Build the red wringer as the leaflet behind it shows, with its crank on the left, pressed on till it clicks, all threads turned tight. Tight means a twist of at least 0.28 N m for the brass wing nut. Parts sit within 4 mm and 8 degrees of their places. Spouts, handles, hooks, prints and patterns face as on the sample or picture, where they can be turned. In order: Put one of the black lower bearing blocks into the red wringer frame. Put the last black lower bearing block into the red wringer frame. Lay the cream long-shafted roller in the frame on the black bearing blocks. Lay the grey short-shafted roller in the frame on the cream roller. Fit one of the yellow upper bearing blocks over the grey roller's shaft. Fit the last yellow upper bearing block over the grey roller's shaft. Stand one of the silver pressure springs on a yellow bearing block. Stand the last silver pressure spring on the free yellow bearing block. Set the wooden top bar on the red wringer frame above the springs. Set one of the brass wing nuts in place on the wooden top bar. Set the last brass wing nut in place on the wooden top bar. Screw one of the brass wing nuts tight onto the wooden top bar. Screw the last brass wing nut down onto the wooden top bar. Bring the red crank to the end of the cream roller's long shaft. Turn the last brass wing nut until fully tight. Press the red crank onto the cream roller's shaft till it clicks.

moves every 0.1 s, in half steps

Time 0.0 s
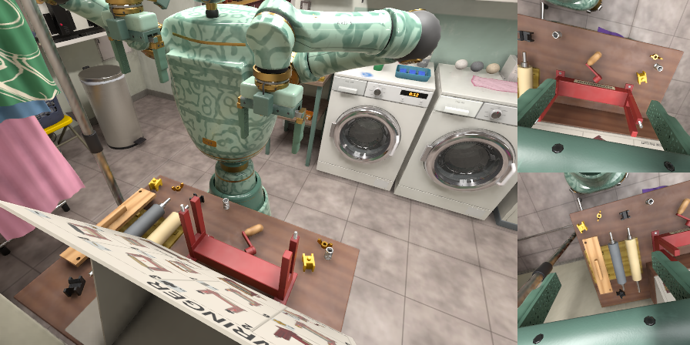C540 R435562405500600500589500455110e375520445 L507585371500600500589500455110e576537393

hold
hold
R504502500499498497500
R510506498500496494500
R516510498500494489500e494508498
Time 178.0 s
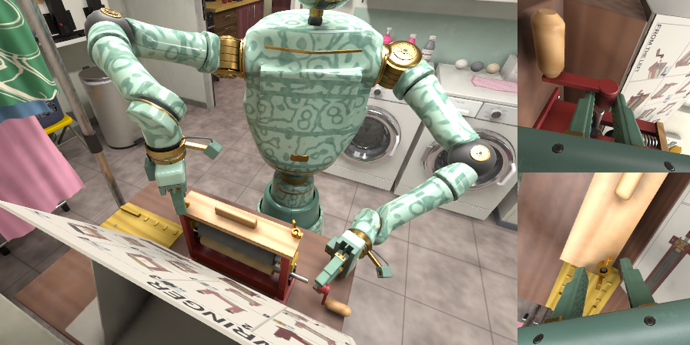C540 R460610349500600500526500403028e420540408 L532640320428505431498400495022e631600381

hold
hold
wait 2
R501500503500502500500
R501500503500514500500
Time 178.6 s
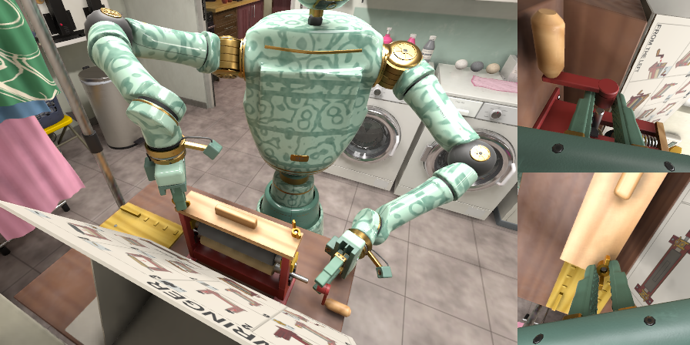C540 R460610349500600500525500403015e420540408 L532640320428505431498400495022e631600381

R501500503500524500500
R501500503500518500500
hold
hold
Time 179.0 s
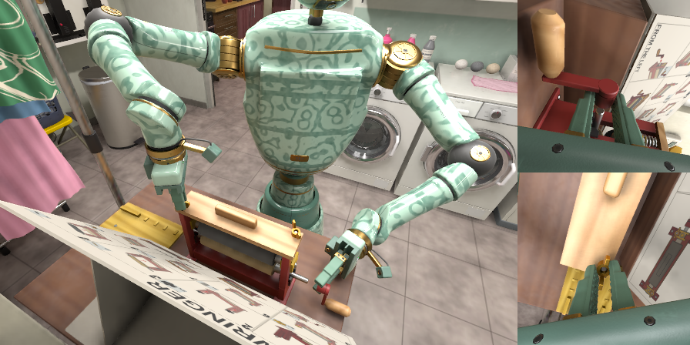C540 R460610349500600500513499401015e421539408 L532640320428505431498400495022e631600381

R501500503500500500525
hold
hold
hold
R500498500
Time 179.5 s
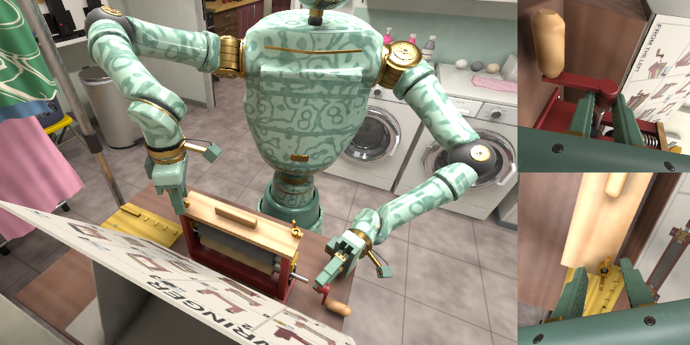C540 R461610349500600500513500401040e421539408 L532640320428505431498400495022e631600381

R500490500
R500482500500498500500
R499476502500492500500
R499476502500486500500
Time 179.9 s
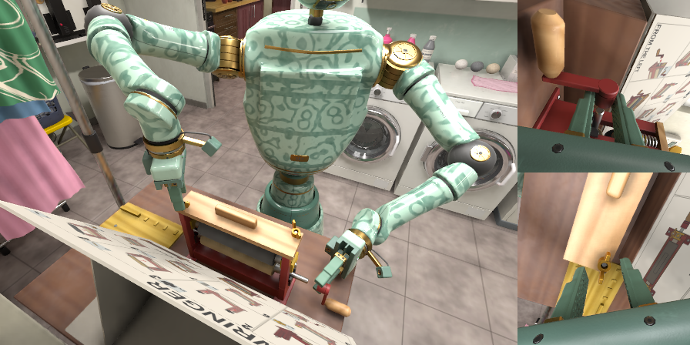C540 R460606349500600500518500402040e421538409 L532640320428505431498400495022e631600381

R500494500500486500500
R500514500500486500500
R500522500
R501520503
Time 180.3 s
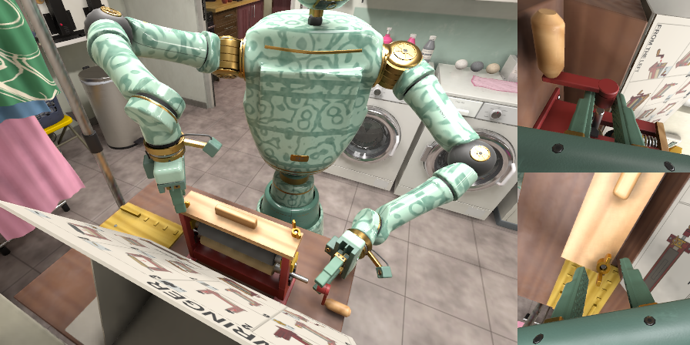C540 R460609349500600500525500403040e420539408 L532640320428505431498400495022e631600381

R501512503
hold
hold
R500498500500498500460
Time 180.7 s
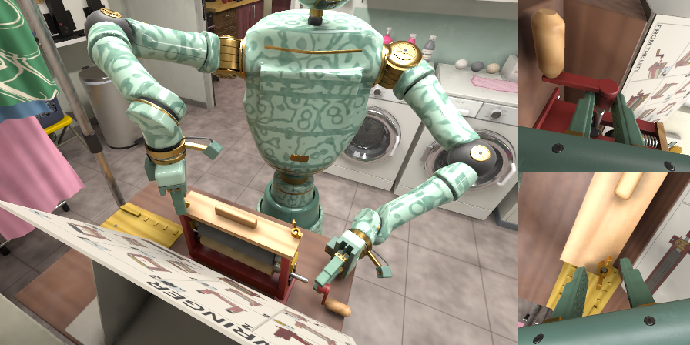C540 R460610349500600500525500403034e420540408 L532640320428505431498400495022e631600381

hold
R501498503500500500500
hold
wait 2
R501498503500502500500
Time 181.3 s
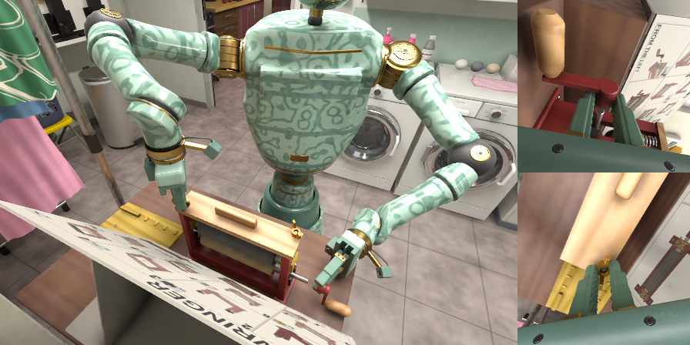C540 R460610349500600500526500403015e420540408 L532640320428505431498400495022e631600381

R501498503500514500500
R501498503500524500500
R501498503500518500500
hold
